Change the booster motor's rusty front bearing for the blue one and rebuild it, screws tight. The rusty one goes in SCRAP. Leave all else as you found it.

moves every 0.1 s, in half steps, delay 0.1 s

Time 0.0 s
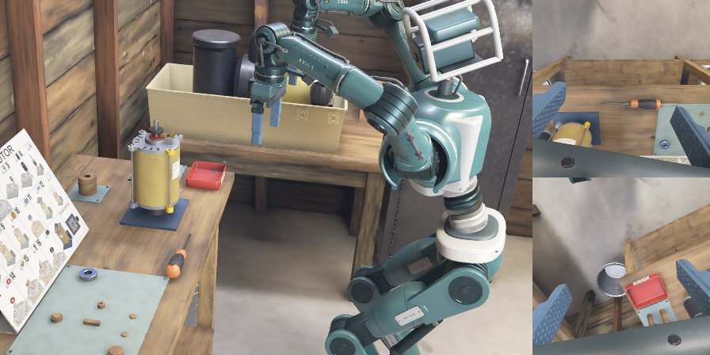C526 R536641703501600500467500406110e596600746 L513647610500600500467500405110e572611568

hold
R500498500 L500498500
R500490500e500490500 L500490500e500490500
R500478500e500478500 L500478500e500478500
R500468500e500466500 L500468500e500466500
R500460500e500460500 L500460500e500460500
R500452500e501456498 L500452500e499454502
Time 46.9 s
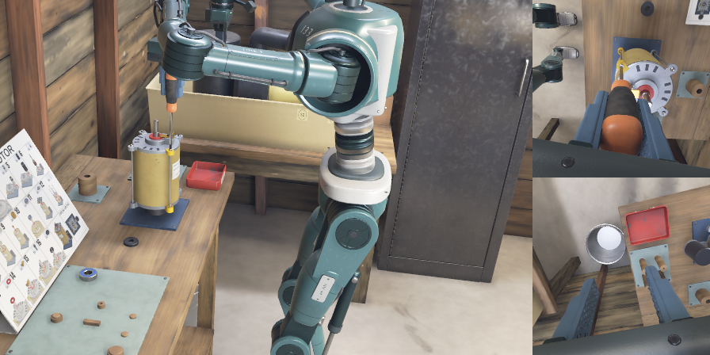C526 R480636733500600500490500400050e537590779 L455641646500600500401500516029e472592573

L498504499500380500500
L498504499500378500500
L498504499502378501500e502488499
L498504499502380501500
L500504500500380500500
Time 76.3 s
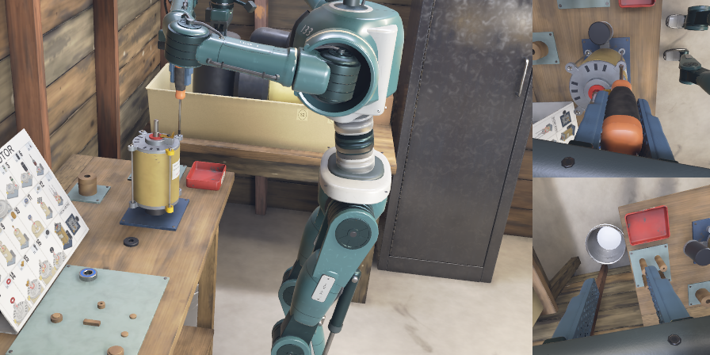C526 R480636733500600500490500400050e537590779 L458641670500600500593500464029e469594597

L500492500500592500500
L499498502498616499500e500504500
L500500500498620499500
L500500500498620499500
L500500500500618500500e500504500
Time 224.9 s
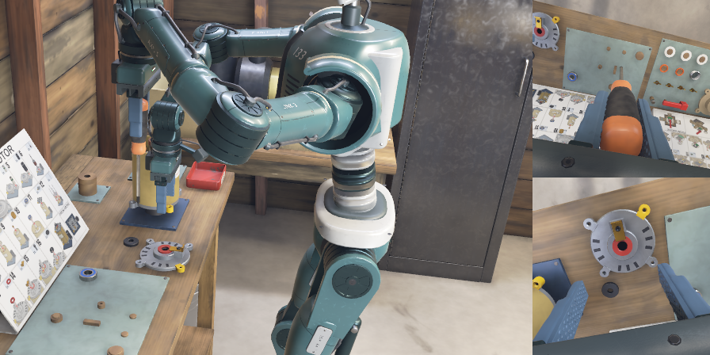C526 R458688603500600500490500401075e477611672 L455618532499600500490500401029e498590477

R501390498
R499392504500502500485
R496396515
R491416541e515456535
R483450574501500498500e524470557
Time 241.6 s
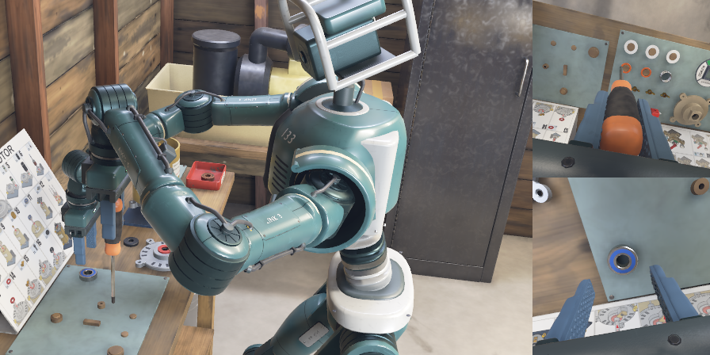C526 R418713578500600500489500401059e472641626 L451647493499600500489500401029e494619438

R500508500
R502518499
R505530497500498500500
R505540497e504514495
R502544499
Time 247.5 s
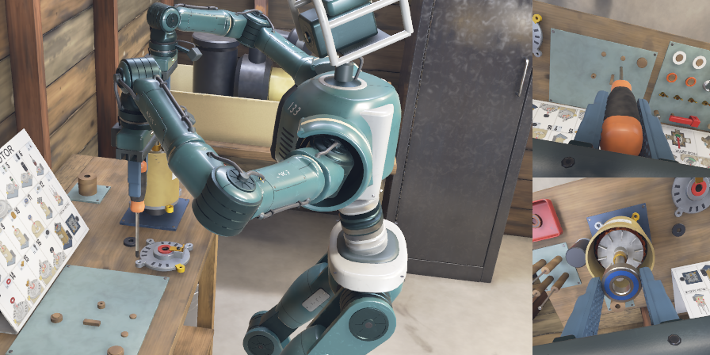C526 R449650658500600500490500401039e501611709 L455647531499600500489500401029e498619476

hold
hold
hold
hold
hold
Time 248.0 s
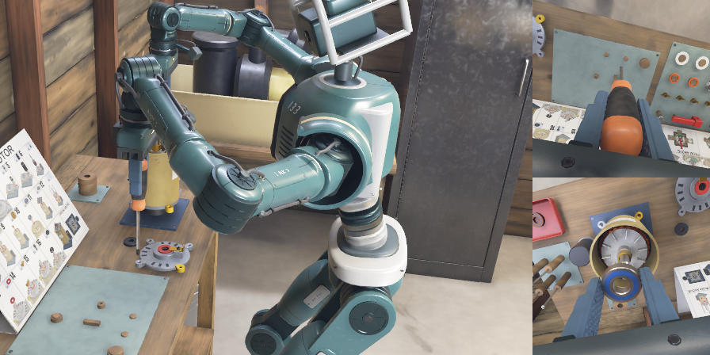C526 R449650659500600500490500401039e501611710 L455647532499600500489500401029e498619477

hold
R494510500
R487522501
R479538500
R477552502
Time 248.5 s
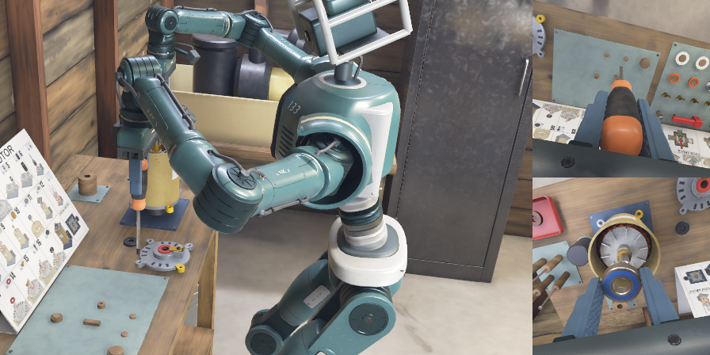C526 R448653659500600500490500401039e501612710 L455647533499600500489500401029e498619477

R483560501
R494560500
R500546500
R502532501
R500520500
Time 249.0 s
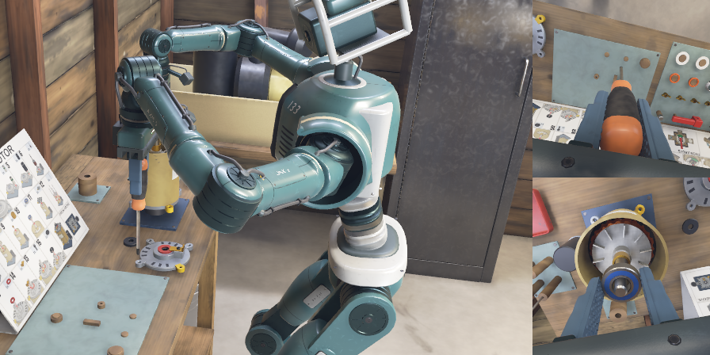C526 R445667659500600500489500401039e499618710 L455647533499600500489500401029e498619477

R500518500
R500510500
hold
hold
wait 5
R501506498
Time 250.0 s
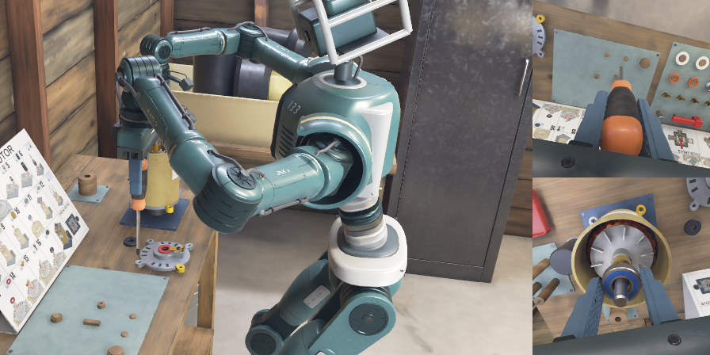C526 R445670659500600500489500401039e499620710 L455647533499600500489500401029e498619477

R501516498
R500524500e500500500
R500526500e498506499
R500522500e501506502
R500518500
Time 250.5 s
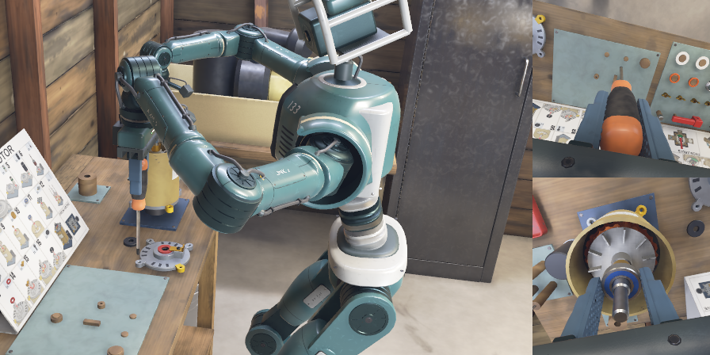C526 R445674659500600500489500401039e499621710 L455647533499600500489500401029e498619477

R500514500
R500512500
R500508500
hold
hold
R500506500500500500517
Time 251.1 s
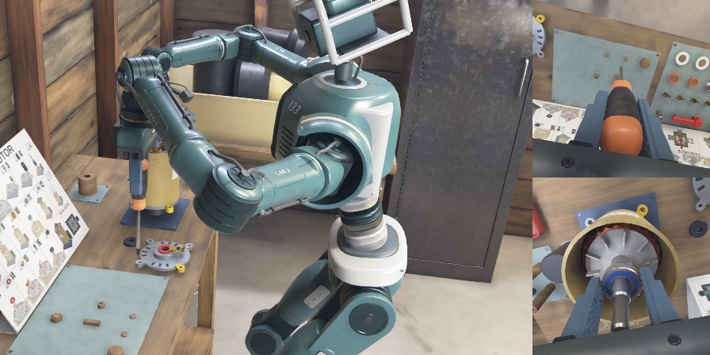C526 R445677659500600500489500401039e499622711 L455647533499600500489500401029e498619477

hold
hold
hold
hold
hold
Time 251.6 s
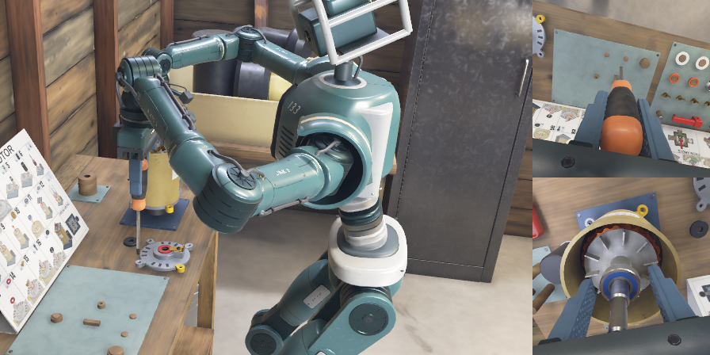C526 R445678659500600500489500401056e499622711 L455647533499600500489500401029e498619477

R500486500
R500468500
R500440500
R501418496500500500519
R503404482
R508408465
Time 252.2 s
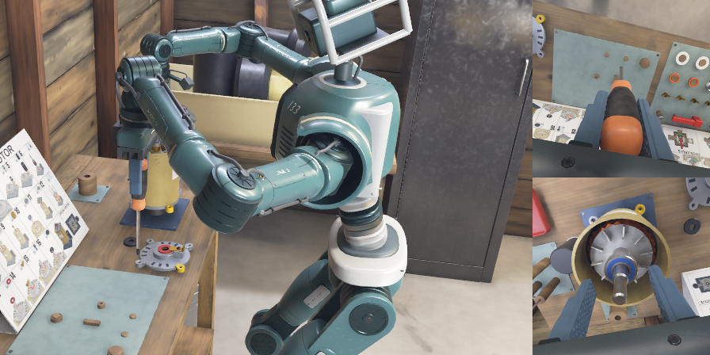C526 R445666659499600500489500401060e499618710 L455647533499600500489500401029e498619477

R515436433e481460465
R522464408e470466452
R524486394e463478446
R525496391e461486441
R525502391e462484435
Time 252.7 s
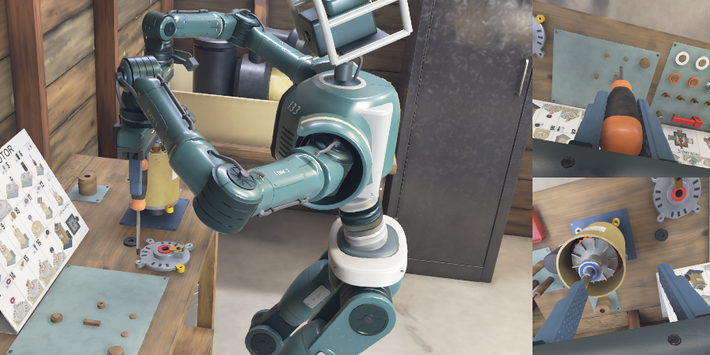C526 R449652641500600501489500401075e493609700 L455647533499600500489500401029e498619477

R527504391e466482430
R526504393
R523512396
R519540412
R515572432
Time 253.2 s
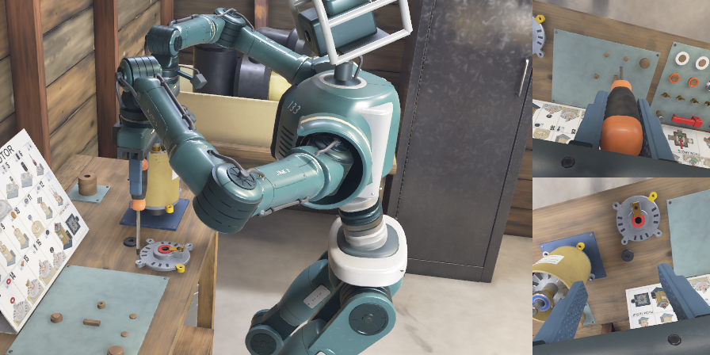C526 R456653612500600501489501401075e484605681 L455647533499600500489500401029e498619477

R510596465
R503606488e485546494
R500610500e489548503
R500612500e489552501
R500612500
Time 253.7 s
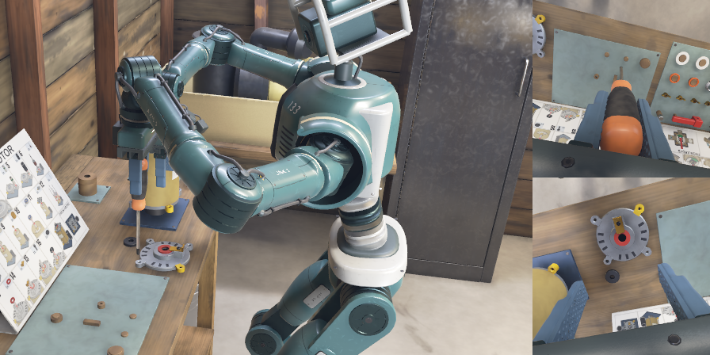C526 R458677603500600500489500401075e479616674 L455647533499600500489500401029e498619477

R500610500
R499602502
R499592502499500502500
R500568500
R502542501e498514493
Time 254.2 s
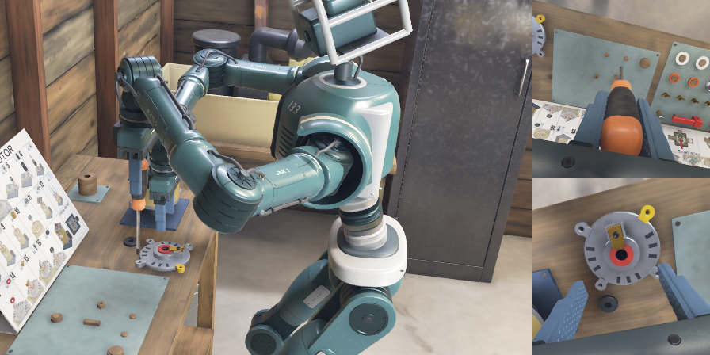C526 R458705603500600500489500401075e477631673 L455647533499600500489500401029e498619477

R500518500e499500496
Re500500500
hold
hold
R500508500
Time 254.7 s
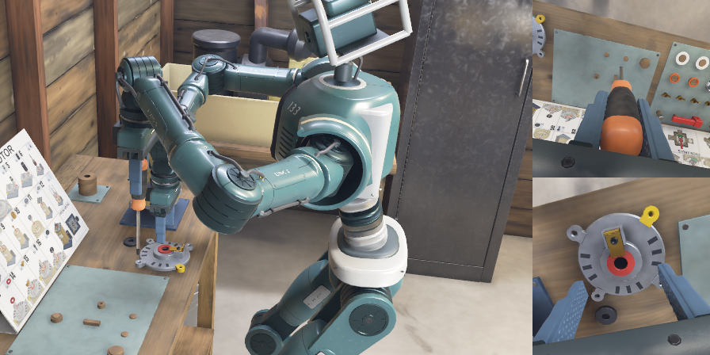C526 R458710603500600500489500401075e476633672 L455647533499600500489500401029e498619478

R500518500
R502532501500498500500
R502542501
R500544500
R500542500
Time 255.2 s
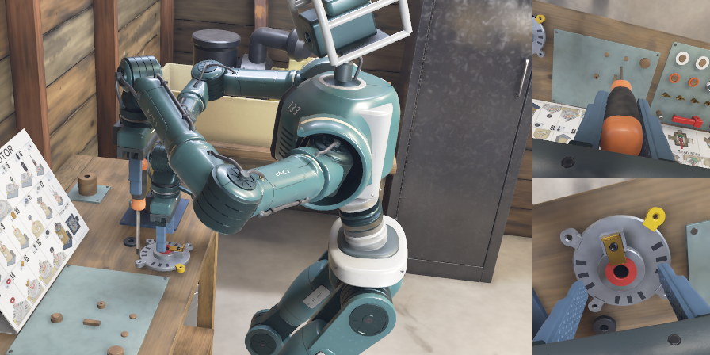C526 R459718603500600500490500401075e476637671 L455647533499600500489500401029e498619478

R500534500
R500524500
hold
R500504500
hold
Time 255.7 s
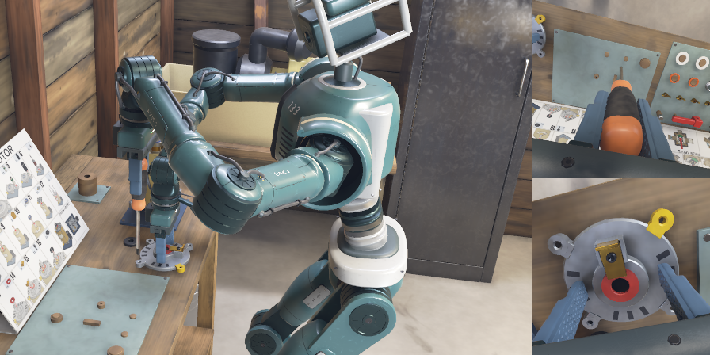C526 R458724603500600500490500401075e477642670 L455647533499600500489500401029e498619478

R500500500500500500460
R500498500500500500460
R500500500500500500460
R500500500500500500460
R500500500500500500490
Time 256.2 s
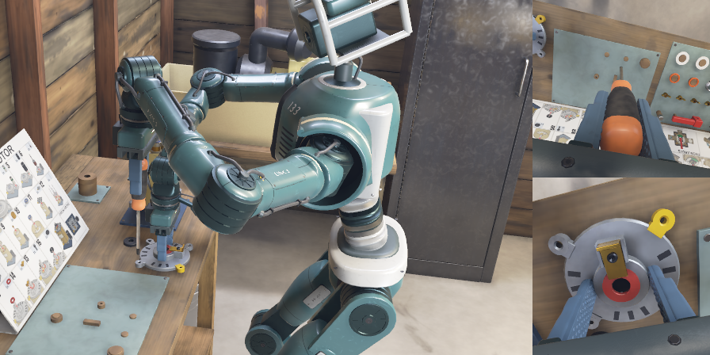C526 R459724603500600500490500401056e477642670 L455647533499600500489500401029e498619478

R500500500500500500490
R500500500500500500490
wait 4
R500488500
R500472500
R498444499e498466506
R500420500e499452510
R500402500e501442513 Le500498500
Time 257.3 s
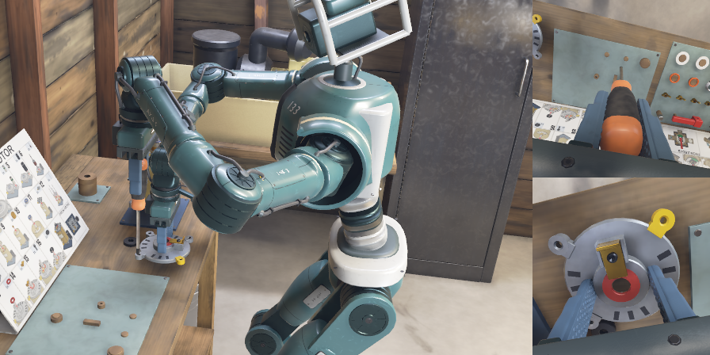C526 R458716603500600500490500401056e476638671 L455647533499600500489500401029e498619478

R500394500e504442516
R500392500e504442507
R501392498e507444510
R501392498e509444507
R498392499e510446503
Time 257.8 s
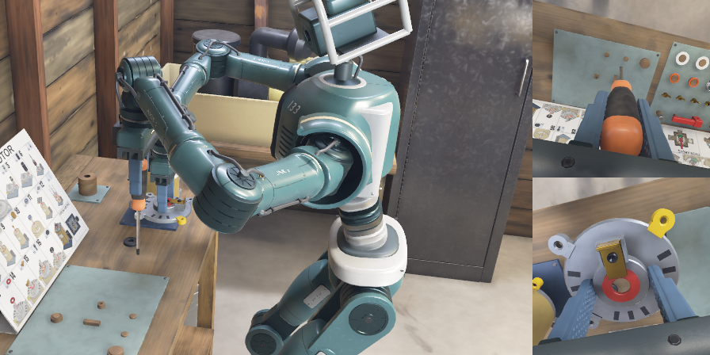C526 R459689603500600500490500400056e477623674 L455647533499600500489500401029e498619477

R498392499e511446499
R500392500e513448499
R498392508e515450504
R494398521e518456511
R489418547501502498500e522468533
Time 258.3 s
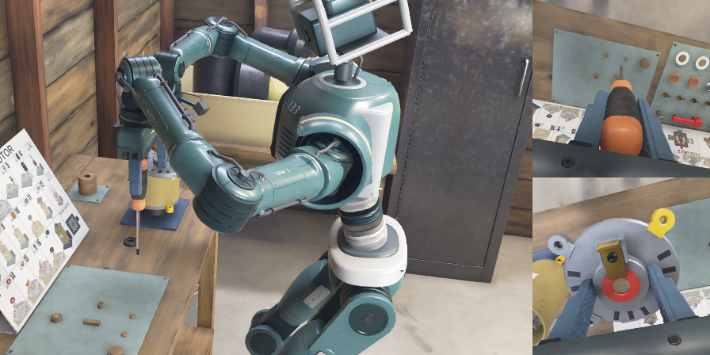C526 R458661604500600500490500400056e481609675 L455647533499600500489500401029e498619477

R483440574e525480551
R478468593e529498568
R478486602e532506571
R477496604500500500500e532512569
R475498603e534512564
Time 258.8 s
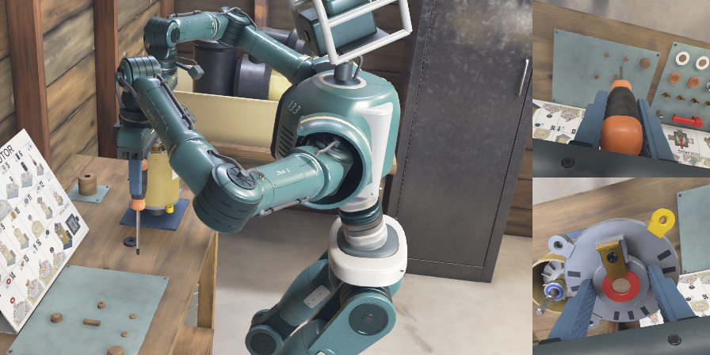C526 R453650626500600500490500401056e487606689 L455647533499600500489500401029e498619477

R475498603
R477498604
R479498596
R480498586
R487498561
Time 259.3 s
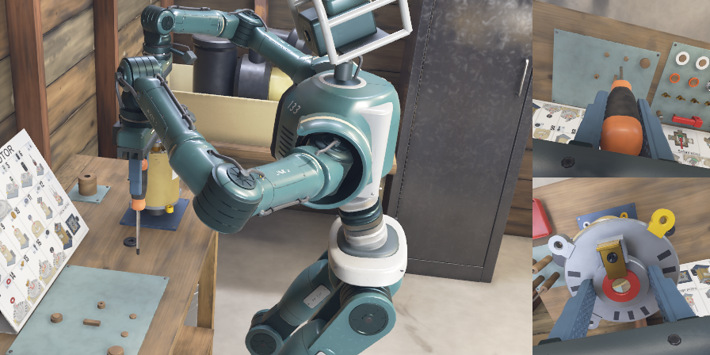C526 R446650652500600500490500401056e496610704 L455647533499600500489500401029e498619477

R492498537
R498498516
R498496506
hold
hold
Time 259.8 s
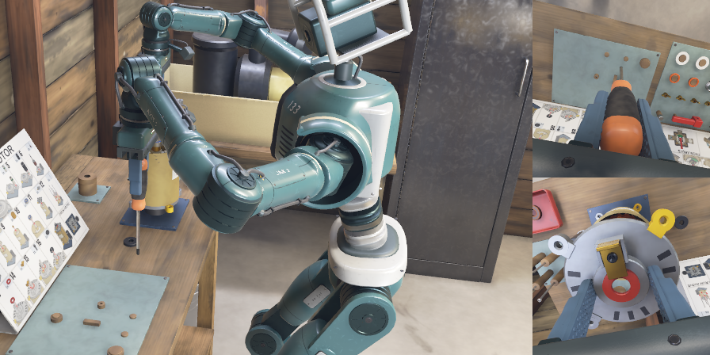C526 R444650660500600500490500401056e499612708 L455647533499600500489500401029e498619477

R501510498
R502524499
R502544499500502500500e502512507
R501558498e500518506
R500566500e498524506
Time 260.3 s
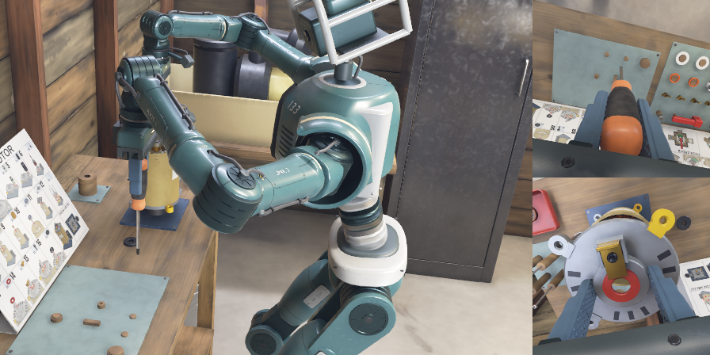C526 R445657659499600500489500401056e499613709 L455647533499600500489500401029e498619477

R502562501
R502546501
R502530499
R500520500
R500518500
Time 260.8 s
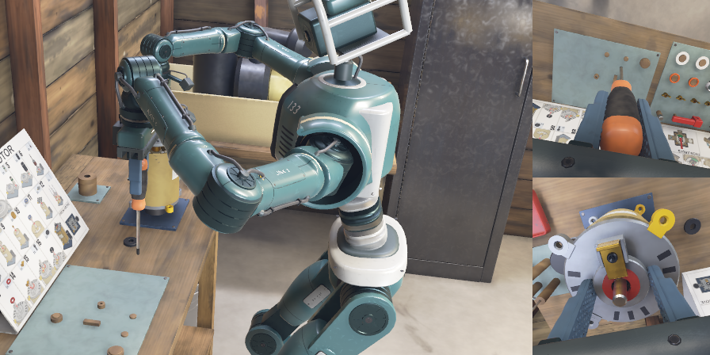C526 R445670659499600500489500401056e499619710 L455647533499600500489500401029e498619477

R500516500
R500516500
R500516500
R500514500
R502508499
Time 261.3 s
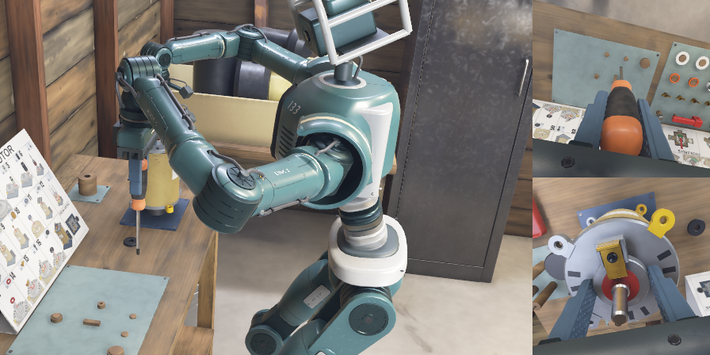C526 R445675659499600500489500401056e499621711 L455647533499600500489500401029e498619477

hold
hold
hold
R500506500501500498519
hold
hold
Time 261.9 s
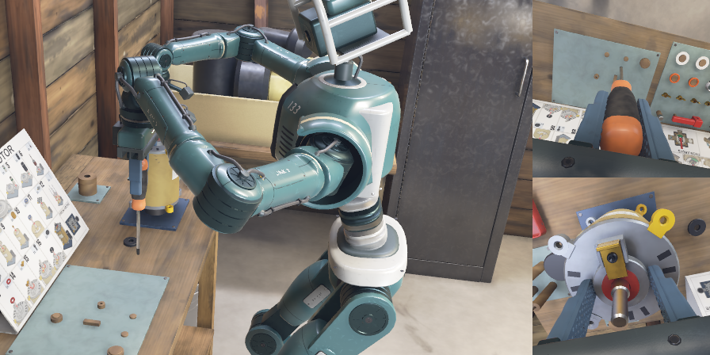C526 R445675659499600500489500401061e499622711 L455647533499600500489500401029e498619477

hold
hold
hold
R500494500
R500486500
R500468500
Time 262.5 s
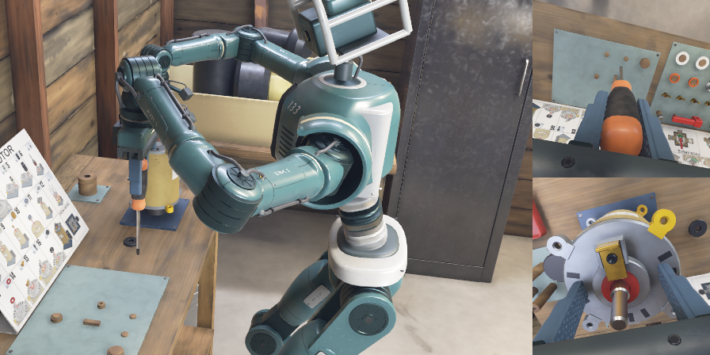C526 R445675659500600500489500401075e499622711 L455647533499600500489500401029e498619477

R500450500
R500432500e504466495
R504416499
R513416499
R524430496
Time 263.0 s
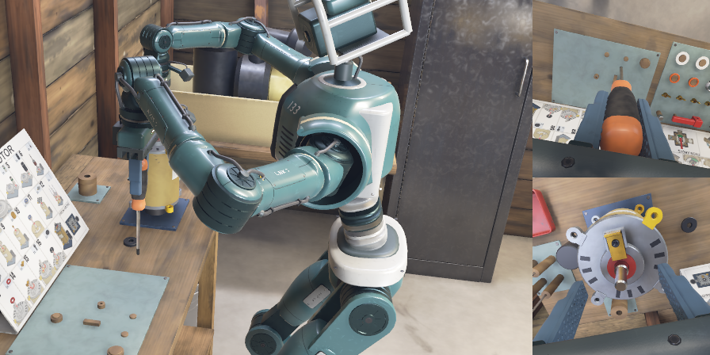C526 R445661659500600500489500401075e499615710 L455647533499600500489500401029e498619477

R528450497
R523468498
R515484498498500499500
hold
hold
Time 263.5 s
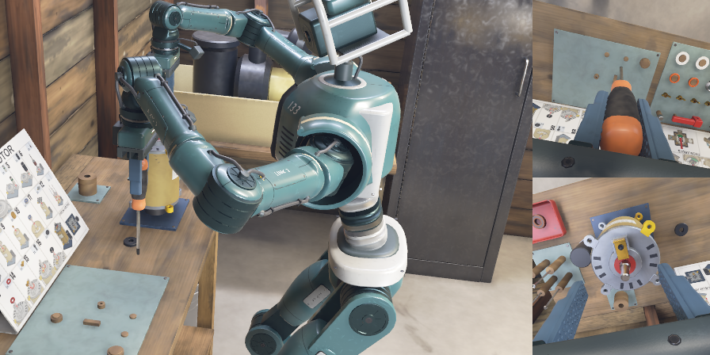C526 R451649659500600500489500401075e502611710 L455647533499600500489500401029e498619477

hold
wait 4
R500498500 L500496500
R500486500e500482500 L500484500e500484500
R500470500e500464500 L500470500e500468500
R500456500e500452500 L500456500e500456500
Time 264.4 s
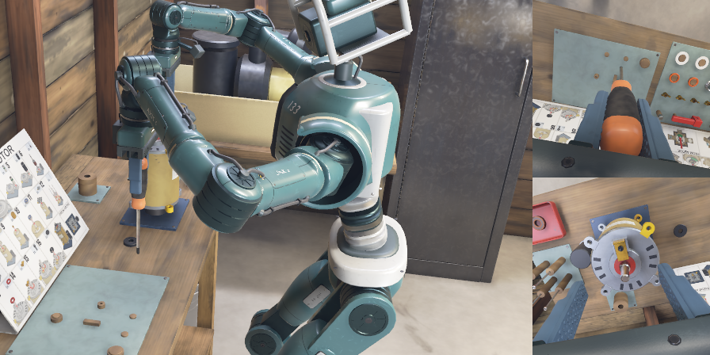C526 R451648659500600500489500401075e502610710 L455646533499600500489500401029e498618478

R500448500e499450498 L500446500e499450502
R500444500e499452498 L500444500e499450502
R500448500e499454498 L500450500e499454502
R500456500e500458500 L500456500e500458500
R500460500e500458500 L500458500e500458500
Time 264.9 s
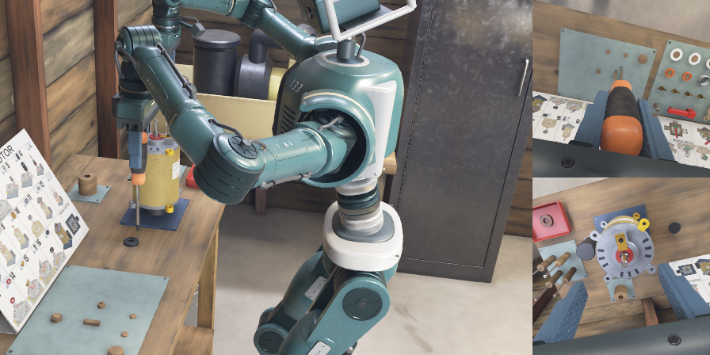C526 R451634659500600500489500401075e502597710 L455633533499600500489500401029e498605478

R500460500e500458500 L500458500e500458500
R500460500e500458500 L500460500e500458500
R500462500e500460500 L500460500e501460498
R500470500e499464502 L502470501e502464499
R499484502e499476502 L500482500e503474497
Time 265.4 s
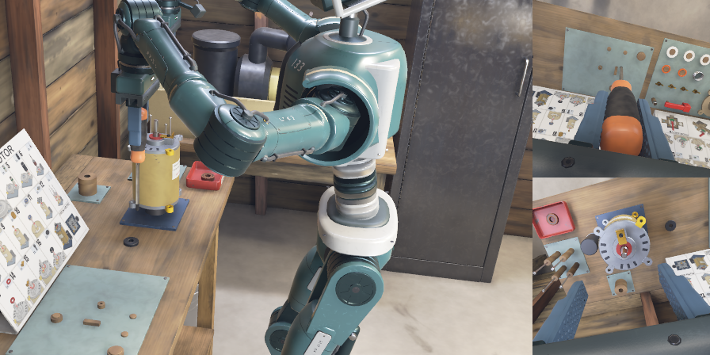C526 R451624659500600500489500401075e502586710 L455622533499600500489500401029e498594478

hold
R500500500 L500500500
hold
hold
hold
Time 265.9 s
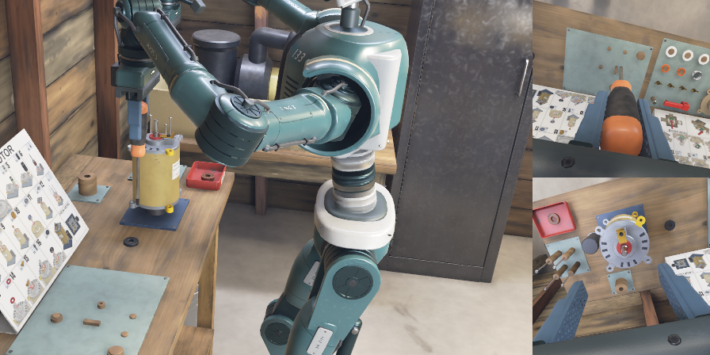C526 R451622659500600500489500401075e502583711 L455620533499600500489500401029e498591477

B500498500
B500494500
B500488500
B500483500
B500477500
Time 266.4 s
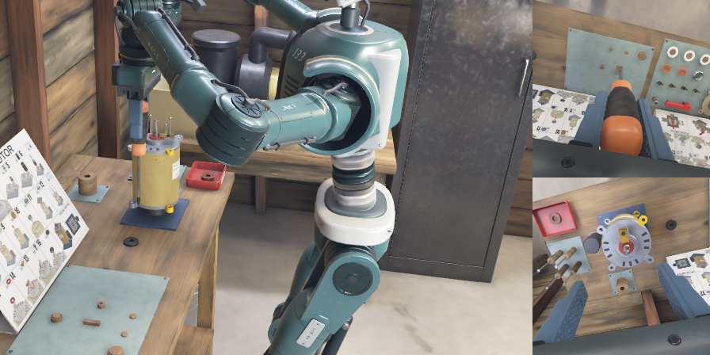C526 R451621661500600500489500401075e502583713 L455620535499600500489500401029e498591480

B500473500
B500469500
B500466500
B500464500
B500463500
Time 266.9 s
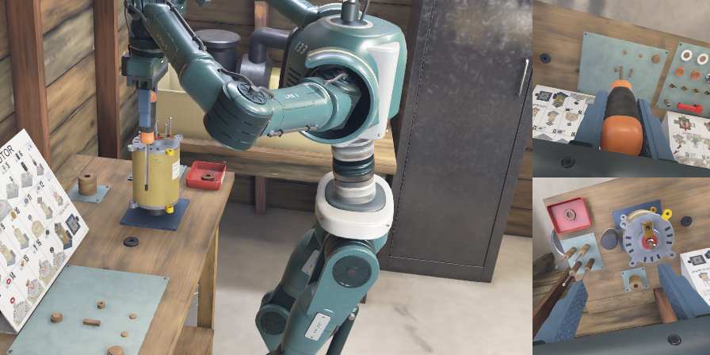C526 R453621675500600500489500401075e504583727 L457620549499600500489500401029e500591494

B500463500
B499464500
B499465500
B500468500
B500471500
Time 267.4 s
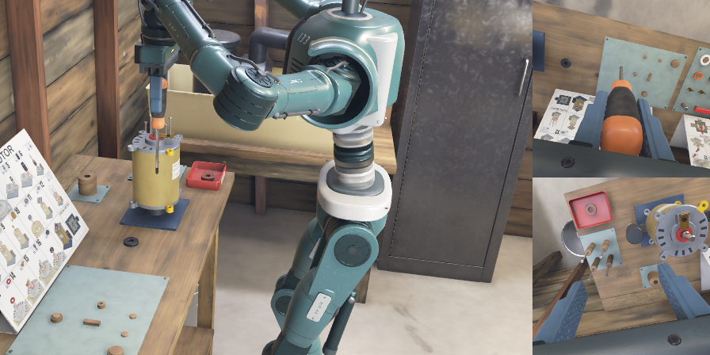C526 R455622695500600500489500401075e506583747 L459620569499600500489500401029e502591513

B500475500
B500480500
B500486500
B500491500
hold
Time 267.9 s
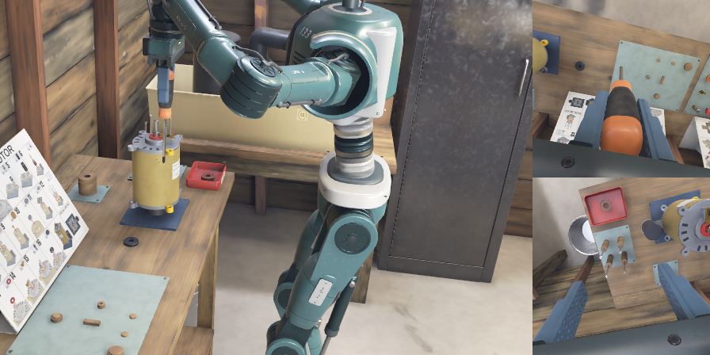C526 R456622707500600500489499401075e507583759 L460619581499600500489500401029e504591526

hold
hold
hold
hold
R499502502500500500460
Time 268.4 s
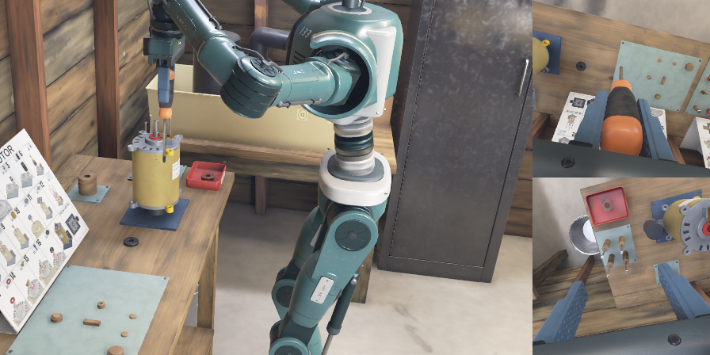C526 R456621708500600500489500401075e507583760 L460620582499600500489500401029e504591526

R496510501500500500460
R491522504500500500460
R481544507500500500465
R474566511
R467582514
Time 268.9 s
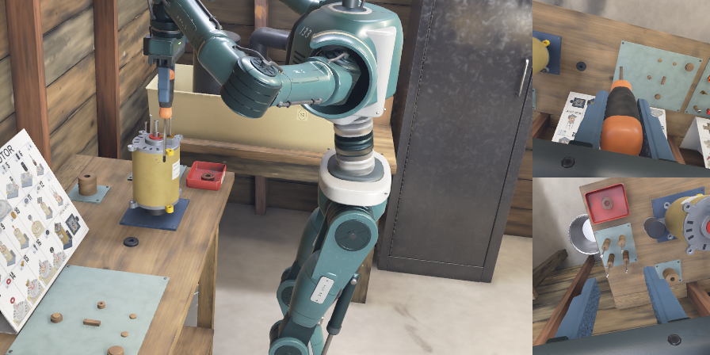C526 R454626708500600500489500401042e507585760 L460620582499600500489500401029e504591526

R465592515
R467596514e487538496
R472596511e487534494
R479598509e489534495
R486598506500498500500
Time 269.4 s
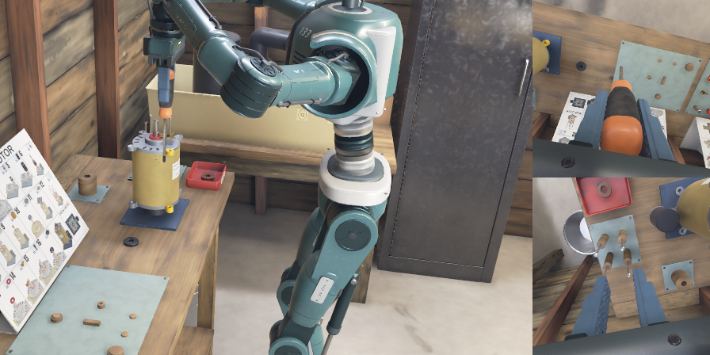C526 R446650712500600500489500401025e503595759 L460620582499600500489500401029e504591526

R493592504
R498580501
R500558500
R502536501
R500516500
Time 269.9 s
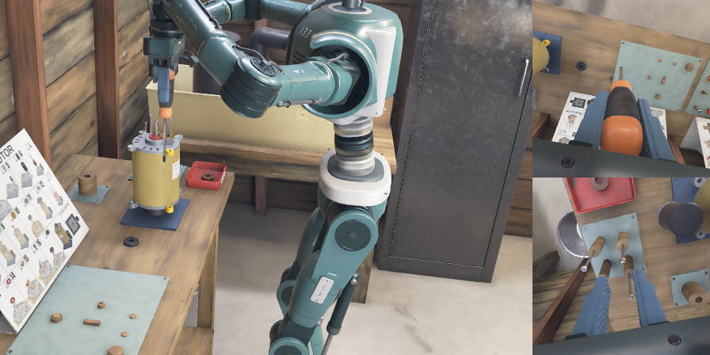C526 R444672713501600500489500401025e501605758 L460620582499600500489500401029e504591527

hold
hold
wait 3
R500498500
hold
hold
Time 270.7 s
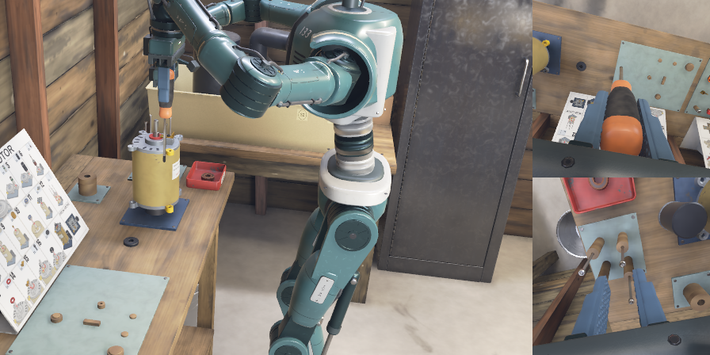C526 R444674713500600500489500401025e501606758 L460620582499600500489500401029e504591527

hold
R502510501
R502524501
R500538500
R500546500
R500542500
